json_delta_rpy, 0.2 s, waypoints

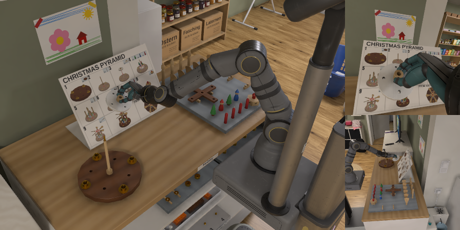R 576 267 203, 56 49 -67, 81 -48 33, 16, tips 13 23 104, 20 52 106, 6 52 105. Base. Camera -308 861 971, 56 -54 -63, -69 -72 1

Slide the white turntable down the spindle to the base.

{"arm": {"position": {"x": -16.3, "y": 68.6, "z": 26.5}, "rotation": {"roll": 0.0, "pitch": 2.3, "yaw": -1.0}, "grip": 0.02, "thumb": {"thumb_x": 2.0, "thumb_y": 13.3, "thumb_z": -3.9}, "index": {"index_x": -1.7, "index_y": -8.9, "index_z": -2.9}, "middle": {"middle_x": -0.2, "middle_y": -3.9, "middle_z": -1.6}}, "base": {"forward": 0.1, "left": 0.2, "turn_left": 0.0}}
